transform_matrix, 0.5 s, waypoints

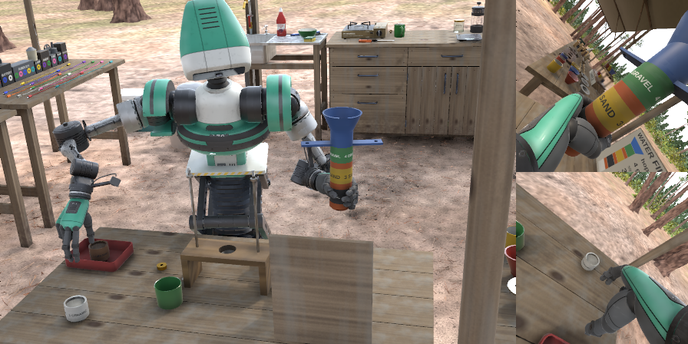R 587 -338 122, -1 1 -100, 99 -17 -1, 84, tips 15 -3 125, 24 97 125, 6 96 125, -10 40 66, -21 39 60. L 582 379 264, 100 0 0, 0 -100 0, 15, tips 16 -26 122, 21 -62 124, 4 -51 124, -12 -56 120, -27 -69 108. Base. Camera 2027 298 921, -92 -9 -37, -7 100 -6
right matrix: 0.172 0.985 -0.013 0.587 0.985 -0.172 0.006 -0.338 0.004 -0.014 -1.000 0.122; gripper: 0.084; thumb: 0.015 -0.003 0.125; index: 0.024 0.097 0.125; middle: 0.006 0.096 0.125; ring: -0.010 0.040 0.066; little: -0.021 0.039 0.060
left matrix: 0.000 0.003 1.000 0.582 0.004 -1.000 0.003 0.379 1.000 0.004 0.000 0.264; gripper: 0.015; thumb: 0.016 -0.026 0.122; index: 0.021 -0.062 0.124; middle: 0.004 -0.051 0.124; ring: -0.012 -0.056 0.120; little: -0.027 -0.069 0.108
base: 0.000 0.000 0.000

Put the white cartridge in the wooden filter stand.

right matrix: 0.000 1.000 -0.009 0.736 1.000 0.000 0.003 -0.323 0.003 -0.009 -1.000 0.097; thumb: 0.015 -0.003 0.124; middle: 0.006 0.097 0.125; little: -0.021 0.039 0.059
left matrix: 0.005 0.003 1.000 0.582 0.004 -1.000 0.003 0.379 1.000 0.004 -0.005 0.265; gripper: 0.000; thumb: 0.018 -0.051 0.115; index: 0.021 -0.054 0.122; middle: 0.004 -0.050 0.123; ring: -0.012 -0.053 0.119; little: -0.026 -0.068 0.108
